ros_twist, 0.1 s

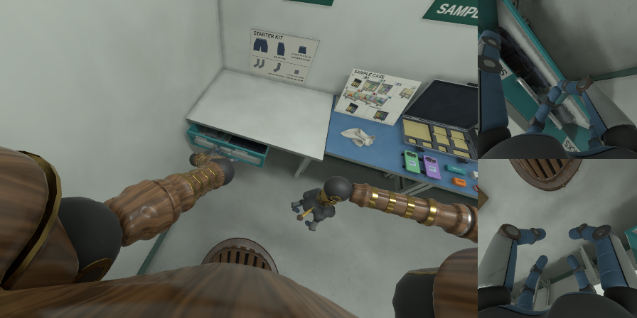R 367 -265 954, 0 0 -100, 100 -4 -1, 70, tips 0 -45 179, 45 0 179, 0 44 179, -45 0 178. L 749 258 696, 60 -32 -74, -77 0 -63, 0, tips 0 13 179, 132 0 169, 2 0 170, -131 0 169. Base. Head 10 58. Camera 102 10 1765, 52 9 -85, 18 -98 0

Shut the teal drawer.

right_twist: {linear: {x: 0.000, y: 0.000, z: 0.000}, angular: {x: 0.00, y: 0.00, z: 0.00}}
right_gripper: {position: 0.070}
right_thumb: {thumb_x: 0.000, thumb_y: 0.000, thumb_z: 0.000}
right_index: {index_x: 0.000, index_y: 0.000, index_z: 0.000}
right_middle: {middle_x: 0.000, middle_y: 0.000, middle_z: 0.000}
right_ring: {ring_x: 0.000, ring_y: 0.000, ring_z: 0.000}
left_twist: {linear: {x: 0.081, y: -0.015, z: 0.002}, angular: {x: 0.00, y: 0.00, z: 0.00}}
left_gripper: {position: 0.003}
left_thumb: {thumb_x: 0.000, thumb_y: 0.000, thumb_z: 0.000}
left_index: {index_x: 0.000, index_y: 0.000, index_z: 0.000}
left_middle: {middle_x: 0.000, middle_y: 0.000, middle_z: 0.000}
left_ring: {ring_x: 0.000, ring_y: 0.000, ring_z: 0.000}
cmd_vel: {linear: {x: 0.000, y: 0.000}, angular: {z: 0.00}}
head: {pan: 0.00, tilt: 0.00}
